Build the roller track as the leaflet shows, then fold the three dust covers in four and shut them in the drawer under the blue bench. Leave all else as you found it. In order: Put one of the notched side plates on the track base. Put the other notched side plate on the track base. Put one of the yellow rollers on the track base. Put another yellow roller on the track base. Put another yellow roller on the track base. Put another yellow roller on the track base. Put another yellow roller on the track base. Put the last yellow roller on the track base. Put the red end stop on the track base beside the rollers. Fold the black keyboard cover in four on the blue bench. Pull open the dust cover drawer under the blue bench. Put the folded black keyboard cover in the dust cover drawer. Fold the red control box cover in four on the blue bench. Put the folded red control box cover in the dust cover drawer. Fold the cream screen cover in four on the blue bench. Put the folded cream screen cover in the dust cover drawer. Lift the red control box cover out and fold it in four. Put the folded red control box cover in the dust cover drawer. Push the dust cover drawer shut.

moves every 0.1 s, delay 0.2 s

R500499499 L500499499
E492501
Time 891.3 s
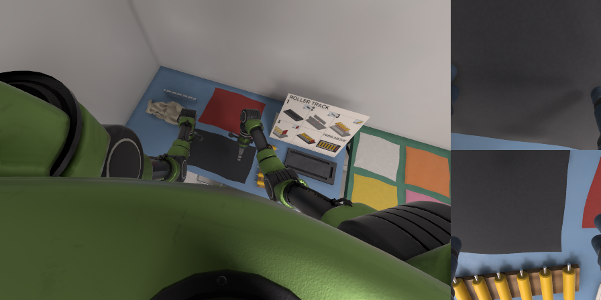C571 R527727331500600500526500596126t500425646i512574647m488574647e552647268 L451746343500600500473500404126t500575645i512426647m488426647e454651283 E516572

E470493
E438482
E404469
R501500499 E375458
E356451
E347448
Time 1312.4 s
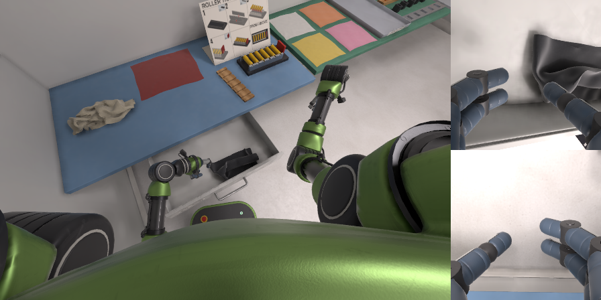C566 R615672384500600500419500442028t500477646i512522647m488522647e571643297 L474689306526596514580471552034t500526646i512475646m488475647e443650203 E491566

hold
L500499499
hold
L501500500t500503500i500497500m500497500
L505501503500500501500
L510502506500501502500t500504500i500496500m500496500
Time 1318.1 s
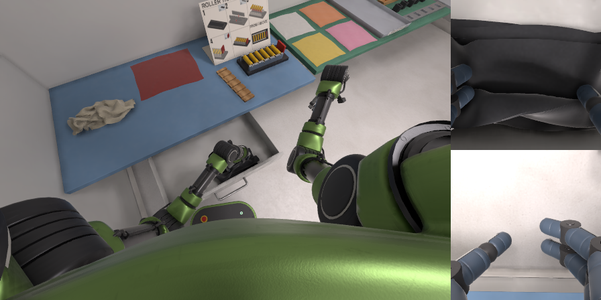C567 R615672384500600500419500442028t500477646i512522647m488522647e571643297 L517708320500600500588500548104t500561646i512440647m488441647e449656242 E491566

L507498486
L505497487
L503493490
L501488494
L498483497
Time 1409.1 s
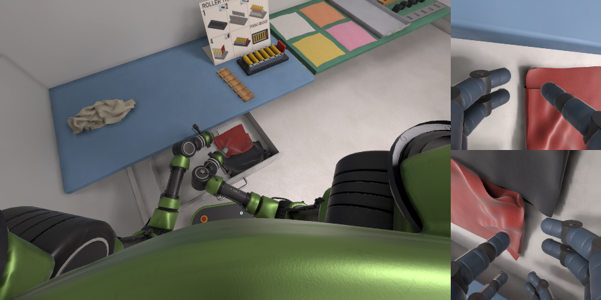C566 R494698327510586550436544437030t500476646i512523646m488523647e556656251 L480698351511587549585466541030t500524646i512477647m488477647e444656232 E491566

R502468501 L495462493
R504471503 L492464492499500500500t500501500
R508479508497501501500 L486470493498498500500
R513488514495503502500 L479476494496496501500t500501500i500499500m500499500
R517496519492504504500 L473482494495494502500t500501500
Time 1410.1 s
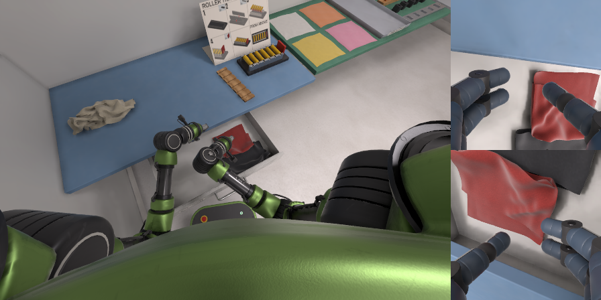C566 R501684334509591541432535436030t500476646i512523646m488523647e554656252 L468676347506589545582471548032t500525646i512476647m488476647e444656231 E491566

R522505525491504504500 L466487495494492503500t500501500
R522504525491505504500 L466487495494492503500t500501500i500498500
R521504524491505504500 L465487495494493503500t500501500
R521505524491504504500t500499500m500501500 L465487494494493503500t500501500m500499500
R521505525491504504500 L466487494494493503500
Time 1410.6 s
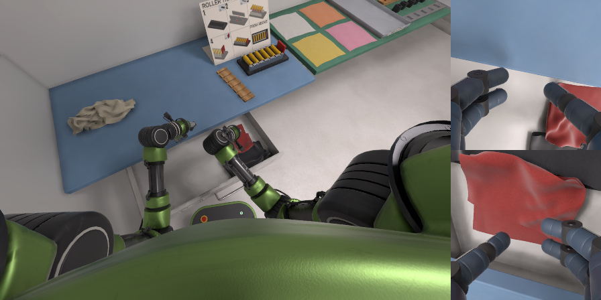C566 R509686344505596528426523436030t500476646i512523646m488523647e551656255 L454671345499593538578477558035t500527646i512475647m488474647e445656234 E491566

R522505525491504504500 L466487495494493503500t500501500i500499500
R522504525491504504500 L466487495494492503500t500501500
R522504525491504504500 L466487495494492503500t500502500m500499500
R522504525491504504500 L466487495495492503500t500501500
R521504523491504503500 L467488494495493502500
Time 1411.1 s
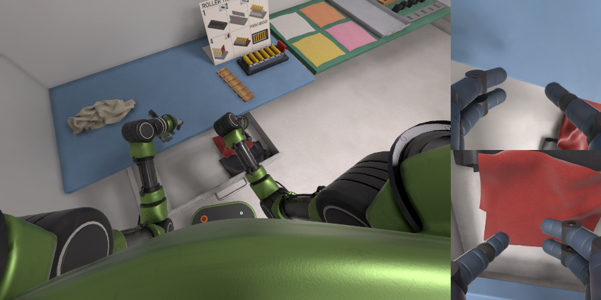C566 R517688353501599516422511439031t500475646i512523646m488524647e547655262 L440666343493595530573485567038t500528646i512473647m488473647e444656239 E491566

R516503516494503502500 L476490496496495502500
R509501509496502501500 L486494497
R504500503
hold
hold
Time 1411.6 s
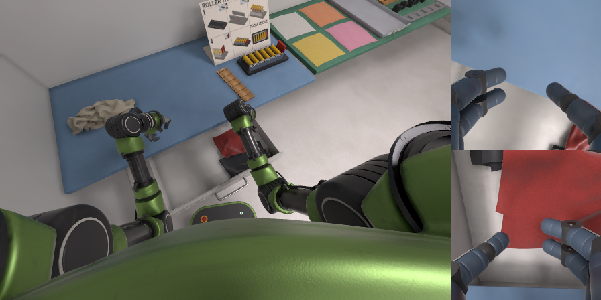C566 R524689367498600505419501442032t500475646i512523646m488524647e545653277 L429661348488597523567491573039t500529646i512473647m488473647e442654251 E491566

hold
R499509500499502500500i500501500m500501500
R497518500498505501500t500499500
R496525501497507501500i500501500
R495528501496507501500i500501500
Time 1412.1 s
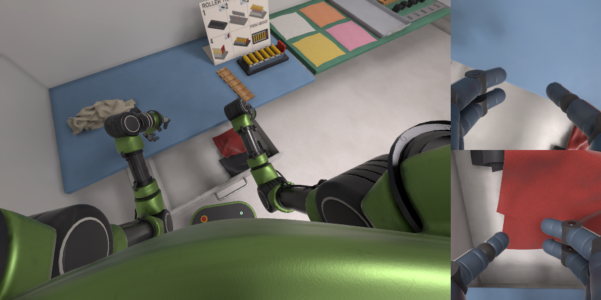C566 R524691361497600504418500443032t500475646i512523646m488524647e545654271 L429662341487597523567491574039t500529646i512473647m488473647e442656244 E491566

R496528501496507501500i500501500
R496527501496507501500
R497524500
R498520499
R499517499
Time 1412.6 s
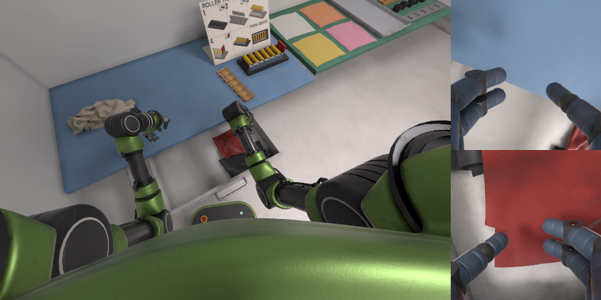C566 R522701368496600499413496451034t500474646i512525647m488524647e543652281 L428661348487597523567491574039t500529646i512473647m488473647e441654251 E491566

R500514499
R500512499
R500509499
hold
hold
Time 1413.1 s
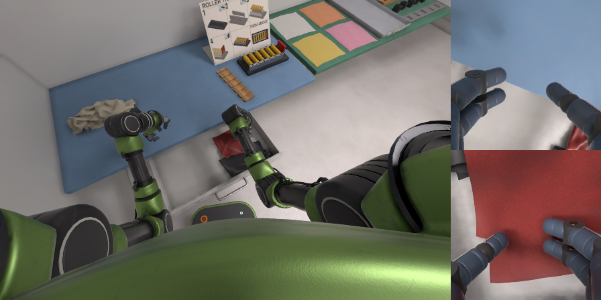C567 R522708362496600498412496452034t500474646i512525647m488524647e543653275 L429662341487597523567491574039t500529646i512473647m488473647e442656244 E491566

hold
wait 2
R501501500
R501502500
hold
hold
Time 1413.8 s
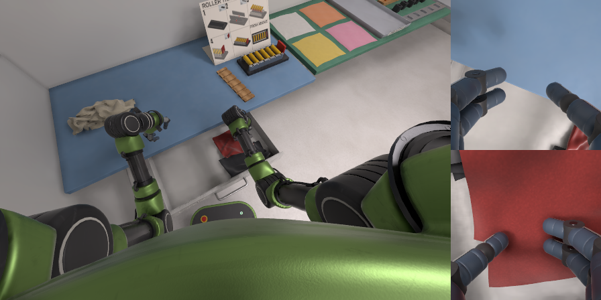C567 R522710362496600498412496452034t500474646i512525647m488524647e543653275 L429662341487597523567491574039t500529646i512473647m488473647e442656244 E491566

hold
R500501499
R500502499
hold
Rt500499500
hold
hold
R500502499t500499500
hold
R500503499
hold
hold
Rm500501500
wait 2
Rt500498501
Rt500501500i500498499m500497499
Rt500509498i500492498m500492498
R501502499t500515495i500488496m500487496
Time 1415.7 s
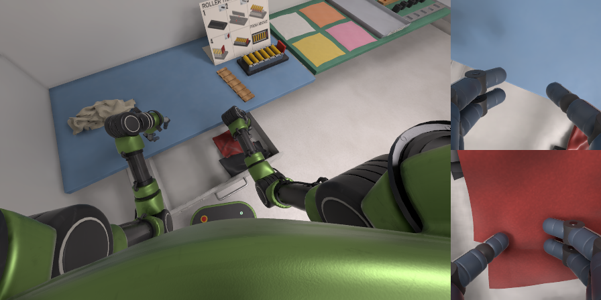C566 R521707364497600499413496452033t500474645i512525646m488525647e543649278 L428659342487597523566491574039t500529646i512473647m488473647e442652246 E491566

Rt500516495i500488497m500487497
Rt500508498i500493499m500492499
Rt500500501i500498501m500498500
Rt500497503i500500502m500501502
R500500499t500497502i500501501
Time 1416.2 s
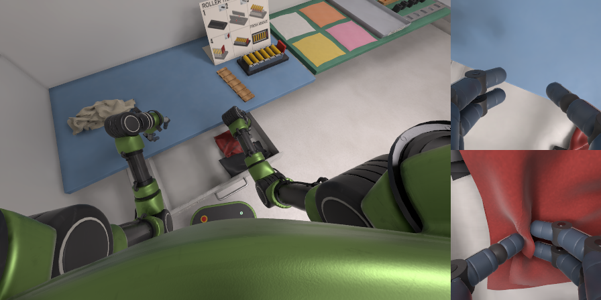C566 R522710368496600498412496452005t500490641i512512643m488511644e543651282 L428661348487597523567491574039t500529646i512473647m488473647e441654251 E491566

Rt500496502i500502501m500503501
Rt500493502i500506501m500506501
Rt500491503i500508502m500509502
Ri500507502m500508502
Rt500493502i500506501m500507501
Rt500497501i500502500m500502500
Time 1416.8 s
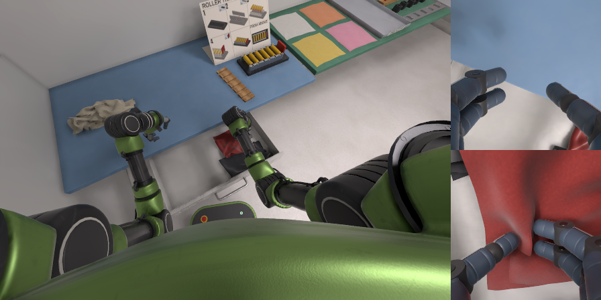C566 R522711362496600498412496452016t500483644i512517645m488516645e543653275 L429662341487597523567491574039t500529646i512473647m488473647e442656244 E491566

hold
Rt500503499i500496499m500496499
Rt500508497i500492498m500492498
Rt500513495i500489497m500489497
Rt500509497m500492498
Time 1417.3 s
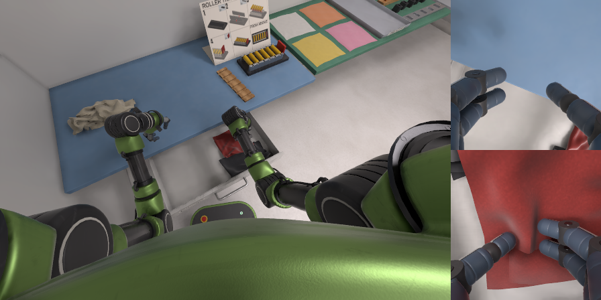C566 R521707364496600498413496451020t500482644i512519646m488519646e543649277 L428659342487597522566491574039t500529646i512473647m488473647e442652246 E491566

Rt500507498i500493498m500494498
Rt500503500i500496500m500497500
Rt500500501i500499500m500499501
Rt500498502i500500501m500501502
Rt500497502i500501501
Rt500497502i500501501m500502501
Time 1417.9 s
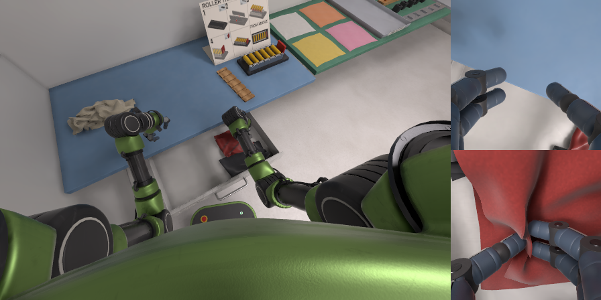C566 R522711362496600498412496452003t500491642i512511645m488511644e543653275 L429662341487597523567491574039t500529646i512473647m488473647e442656244 E491566

Rt500497502i500501501m500502501
Ri500501501
Rt500497501i500502501m500502501
Rt500497501m500502501
hold
R501499499t500497502m500502501
R500497499t500496502i500503501
R500495499t500495502m500503501
R500494499t500497501i500501501m500501501
R500494499t500498500
R501494500
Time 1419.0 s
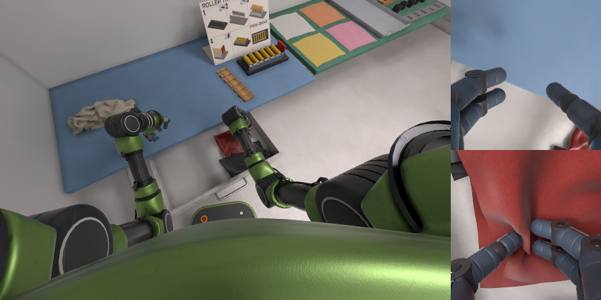C566 R522710362496600498412496452010t500486645i512514646m488514646e543653275 L429662341487597523567491574039t500529646i512473647m488473647e442656244 E491566

hold
R501497500
hold
R500499499t500503501i500497500m500497500
R500499499t500505498i500495498m500495498
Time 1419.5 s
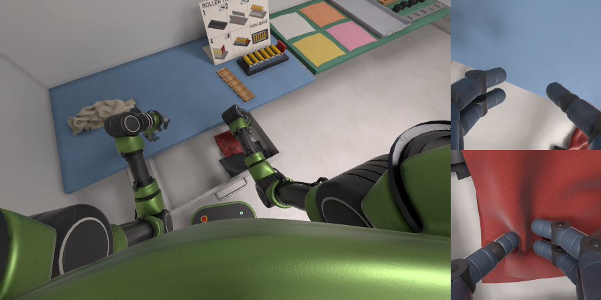C567 R522708362496600498412496452013t500485645i512514647m488514647e544653275 L429662341487597523567491574039t500529646i512473647m488473647e442656244 E491566

Rt500502500i500497500m500497500
Rt500506498i500495498m500495498
Rt500511495i500491496m500491496
Rt500503501i500496501m500496501
Ri500499502
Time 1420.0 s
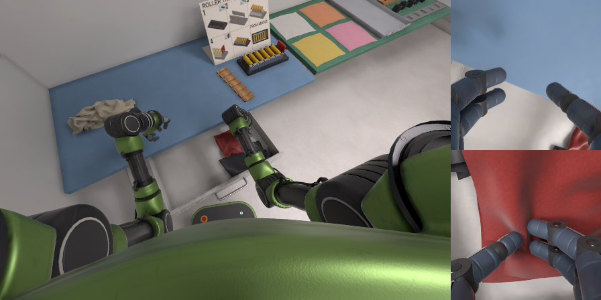C567 R522708362496600498412496452004t500489645i512510646m488510646e543653275 L429662341487597523567491574039t500529646i512473647m488473647e442656244 E491566

Rt500499503i500499502m500499502
Rt500503501i500496500m500495500
Rt500505500i500495500m500494500
Rt500505500i500495500
Rt500509496i500493497m500493497
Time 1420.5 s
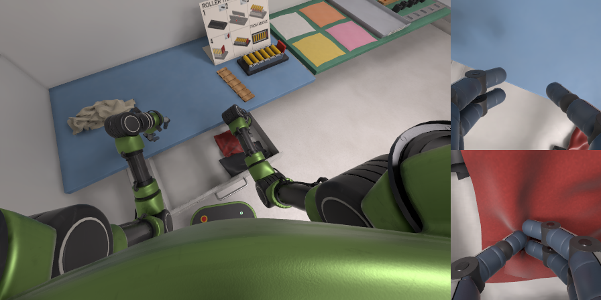C566 R522707368496600498412496452000t500493646i512505647m488505647e543651282 L428661348487597523567491574039t500529646i512473647m488473647e441654251 E491566

Rt500521488i500483491m500483491
Rt500530480i500476486m500475485
Rt500529480i500476486m500475485
Ri500477486
Rt500524483
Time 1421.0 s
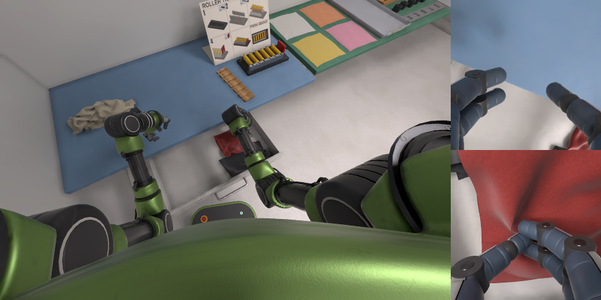C567 R522708362496600498412496452000t500499644i512501646m488501646e543653275 L429662341487597523567491574039t500529646i512473647m488473647e442656244 E491566

hold
Rm500479487
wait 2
R500497500
R499496502
R498494503
R498494503
R498494503
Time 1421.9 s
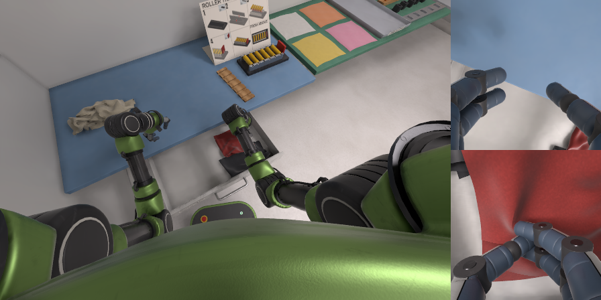C567 R522707362496600498412496452000t500502643i512498645m488498645e543653275 L429662341487597523567491574039t500529646i512473647m488473647e442656244 E491566

R499494502
hold
R500497500t500493503i500507502m500507502
hold
R500499500
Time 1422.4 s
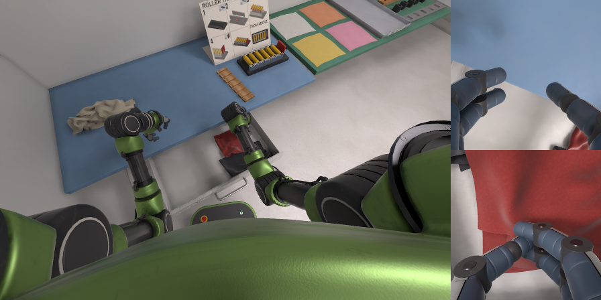C566 R521704370496600498412496452000t500502643i512497645m488497645e542651283 L428661348487597523567491574039t500529646i512473647m488473647e441654251 E491566

Rm500504501
Rt500497501i500501500m500502500
Rt500496500i500502500
Rt500495501i500503501m500503501
hold
Rt500496501i500503501m500503501
R500500499t500494501i500504501m500504501
R499500498t500493502i500506502m500506502
R499501497t500484503i500515503m500515503
Ri500514503m500514503
R499501497t500482503i500516502m500517502
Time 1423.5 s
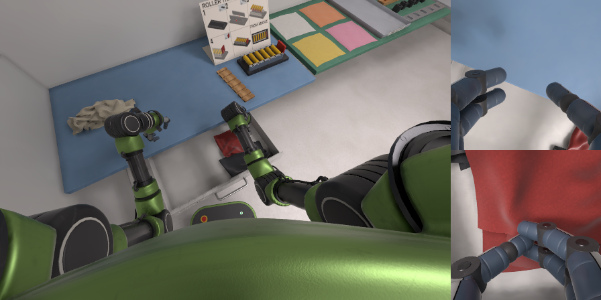C566 R521704370496600498412496452000t500499641i512501645m488501645e542651283 L428661348487597523567491574039t500529646i512473647m488473647e441654251 E491566

R499501497t500493501i500506500m500506500
R499501497t500492501i500508500m500508500
R499501497t500497501i500504500m500503500
R499501497t500494500i500507500m500507500
R499501497t500499500i500502500m500502500
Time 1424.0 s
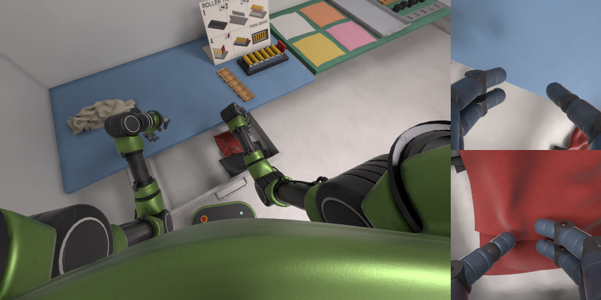C566 R520705369496600498412496452021t500480645i512518647m488518647e542651283 L428661348487597523567491574039t500529646i512473647m488473647e441654251 E491566

R499501497t500495500i500506500m500506500
R499501497m500504499
Ri500503499
hold
hold
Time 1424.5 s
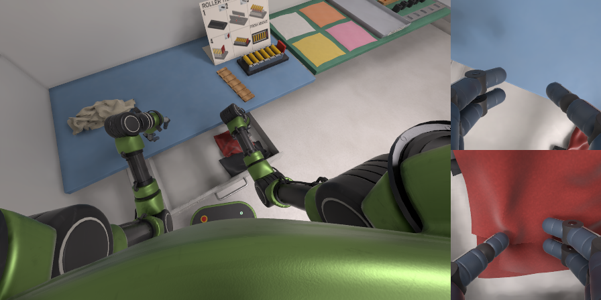C566 R520705368496600498412496452035t500474645i512526647m488525647e542651282 L428661348487597523567491574039t500529646i512473647m488473647e441654251 E491566

hold
R497501499
R493502498
R490503498
R489503497
R491504498
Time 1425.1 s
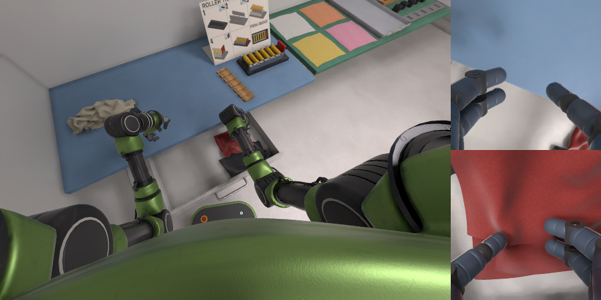C567 R519707361496600498412496452037t500472645i512526646m488526646e543652275 L429662341487597523567491574039t500529646i512473647m488473647e442656244 E491566

R493505498
R496506499t500501500
R498506499
R499505499
R500504499
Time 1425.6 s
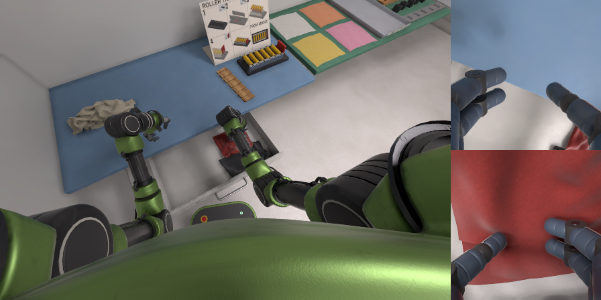C566 R515708367496600498412496452037t500473645i512526646m488526646e541651283 L428661348487597523567491574039t500529646i512473647m488473647e441654251 E491566

hold
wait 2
Rt500502500i500498500m500498500
Rt500508499i500494499m500494499
Rt500503500i500498500m500497500
Rt500509498i500493498m500492498
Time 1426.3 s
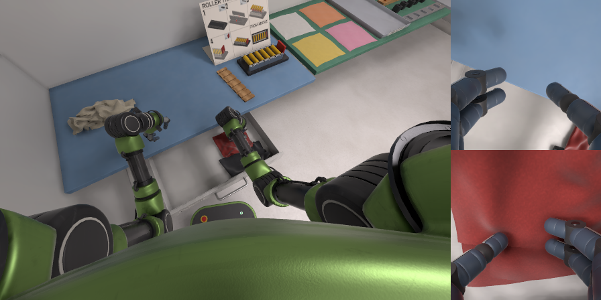C566 R515707363497600499413496451035t500474645i512526646m488526646e541649279 L428659342487597523566491574039t500529646i512473647m488473647e442652246 E491566

Rt500514496i500488497m500488497
Rt500513496
Rt500506498i500493499m500494499
Rt500500501i500498501m500498501
Rt500497502i500500501m500501501
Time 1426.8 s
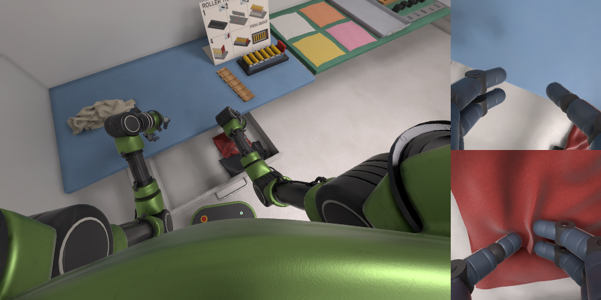C566 R515711361496600498412496452007t500489641i512514644m488514644e541652276 L429662341487597523567491574039t500529646i512473647m488473647e442656244 E491566

Rt500494503i500504502m500504502
Rt500491503i500506502m500507502
Rt500490503i500507502m500507502
Rt500490503m500507501
Rt500491503i500504501m500505501
Rt500499501i500498500m500499500
